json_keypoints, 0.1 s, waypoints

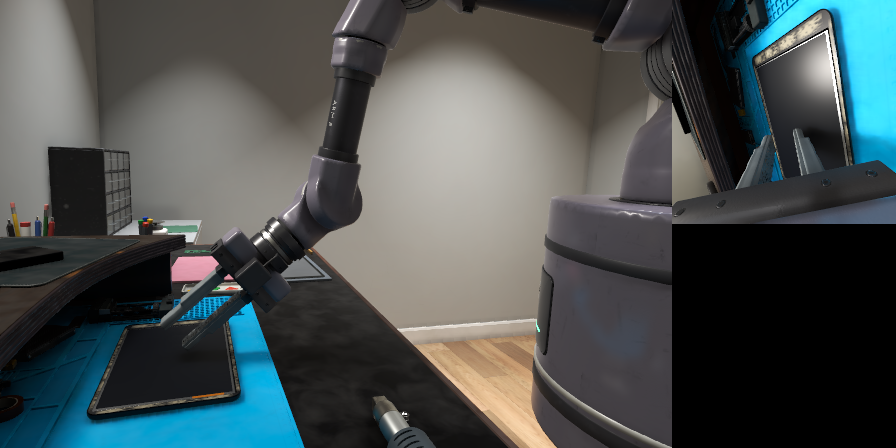R 578 217 796, 51 57 -65, -43 -48 -76, 28. Camera 132 582 1017, 50 -85 -14, -86 -51 3
{"arm": {"points": [517.4, 148.8, 873.4, 588.8, 228.8, 814.2, 567.8, 205.5, 777.3]}}

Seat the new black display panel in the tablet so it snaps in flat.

{"arm": {"points": [524.5, 156.5, 861.8, 596.5, 236.3, 803.3, 575.7, 213.2, 766.1]}}
